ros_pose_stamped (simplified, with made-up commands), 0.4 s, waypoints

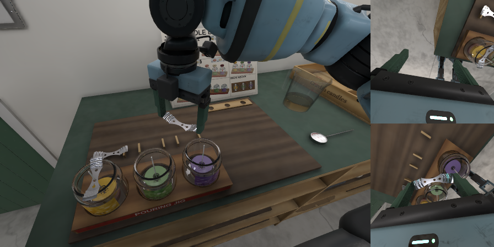R 473 -86 173, 0 0 -100, -75 -66 -1, 95. L 403 303 193, 0 1 -100, -1 -100 -1, 108. Base. Head -16 42. Camera 211 -23 405, 71 -20 -68, -28 -96 0
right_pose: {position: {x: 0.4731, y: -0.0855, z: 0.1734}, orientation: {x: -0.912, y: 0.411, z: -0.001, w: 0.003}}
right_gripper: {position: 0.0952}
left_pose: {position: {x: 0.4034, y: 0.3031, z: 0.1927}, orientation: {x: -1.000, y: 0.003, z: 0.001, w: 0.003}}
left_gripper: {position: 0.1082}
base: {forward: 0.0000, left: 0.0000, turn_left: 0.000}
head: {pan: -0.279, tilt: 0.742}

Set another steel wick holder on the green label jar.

right_pose: {position: {x: 0.4338, y: -0.0600, z: 0.1734}, orientation: {x: -0.784, y: 0.621, z: 0.003, w: 0.002}}
right_gripper: {position: 0.0842}
left_pose: {position: {x: 0.4034, y: 0.3031, z: 0.1926}, orientation: {x: -1.000, y: 0.003, z: 0.001, w: 0.003}}
base: {forward: 0.0000, left: -0.0002, turn_left: 0.000}
head: {pan: -0.276, tilt: 0.740}
